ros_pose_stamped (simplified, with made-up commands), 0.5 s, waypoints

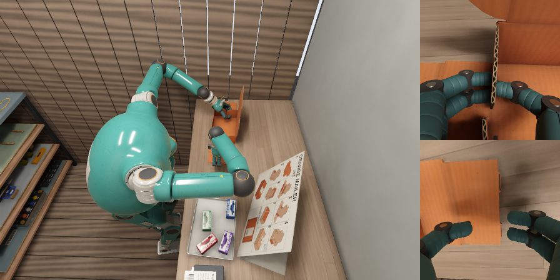R 385 24 33, 9 13 -99, -34 -93 -16, 40, tips 0 -29 129, 12 28 131, -12 28 131. L 543 351 18, 69 -23 -68, -33 -94 -2, 0, tips 0 11 129, 12 -4 130, -12 -4 128. Base. Camera 203 -694 1030, 12 65 -75, 98 -20 -1
right_pose: {position: {x: 0.3851, y: 0.0241, z: 0.0326}, orientation: {x: -0.981, y: 0.175, z: -0.032, w: 0.074}}
right_gripper: {position: 0.0399}
right_thumb: {thumb_x: 0.0000, thumb_y: -0.0293, thumb_z: 0.1293}
right_index: {index_x: 0.0115, index_y: 0.0277, index_z: 0.1306}
right_middle: {middle_x: -0.0115, middle_y: 0.0277, middle_z: 0.1309}
left_pose: {position: {x: 0.5428, y: 0.3506, z: 0.0179}, orientation: {x: 0.904, y: -0.159, z: 0.393, w: 0.058}}
left_gripper: {position: 0.0000}
left_thumb: {thumb_x: 0.0000, thumb_y: 0.0108, thumb_z: 0.1292}
left_index: {index_x: 0.0115, index_y: -0.0039, index_z: 0.1302}
left_middle: {middle_x: -0.0115, middle_y: -0.0043, middle_z: 0.1284}
base: {forward: 0.0000, left: 0.0000, turn_left: 0.000}

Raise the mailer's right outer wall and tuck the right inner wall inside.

right_pose: {position: {x: 0.3918, y: 0.0264, z: 0.0043}, orientation: {x: -0.983, y: 0.166, z: -0.032, w: 0.074}}
right_gripper: {position: 0.0400}
right_index: {index_x: 0.0115, index_y: 0.0271, index_z: 0.1306}
right_middle: {middle_x: -0.0115, middle_y: 0.0273, middle_z: 0.1309}
left_pose: {position: {x: 0.5430, y: 0.3504, z: 0.0002}, orientation: {x: 0.902, y: -0.145, z: 0.401, w: 0.069}}
left_gripper: {position: 0.0003}
left_thumb: {thumb_x: 0.0000, thumb_y: -0.0062, thumb_z: 0.1172}
left_index: {index_x: 0.0115, index_y: 0.0091, index_z: 0.1212}
left_middle: {middle_x: -0.0115, middle_y: 0.0077, middle_z: 0.1214}
